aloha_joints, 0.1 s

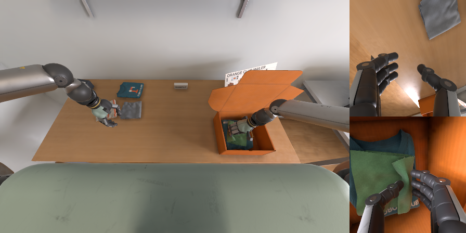R joints 76 69 -118 95 -44 6 28, 412 -390 891, -1 27 -96, 6 96 27, 14, tips 0 -17 145, 23 15 146, 0 15 147, -23 15 147. L joints 106 70 -122 119 -64 -1 -73, 434 330 1053, 6 -14 -99, 86 -49 12, 39, tips 0 29 145, 23 -28 147, 0 -28 147, -23 -28 147. Torso joints 912. Base. Head 0 60. Camera 121 0 1621, 49 0 -87, 0 -100 0
[1.847, 1.219, -2.136, 2.082, -1.118, -0.015, -1.274, 0.31, 0.000, 0.029, 0.145, 0.023, -0.028, 0.147, 0.000, -0.028, 0.147, -0.023, -0.028, 0.147, 1.328, 1.207, -2.054, 1.666, -0.764, 0.102, 0.484, 0.11, 0.000, -0.017, 0.145, 0.023, 0.015, 0.146, 0.000, 0.015, 0.147, -0.023, 0.015, 0.147, 0.912, 0.000, 0.000, 0.000, 0.001, 1.051]

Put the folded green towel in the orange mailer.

[1.847, 1.219, -2.136, 2.082, -1.118, -0.015, -1.274, 0.31, 0.000, 0.029, 0.145, 0.023, -0.028, 0.147, 0.000, -0.028, 0.147, -0.023, -0.028, 0.147, 1.312, 1.198, -2.040, 1.678, -0.747, 0.117, 0.500, 0.15, 0.000, -0.020, 0.145, 0.023, 0.018, 0.146, 0.000, 0.018, 0.147, -0.023, 0.018, 0.147, 0.912, 0.000, 0.000, 0.000, 0.001, 1.051]
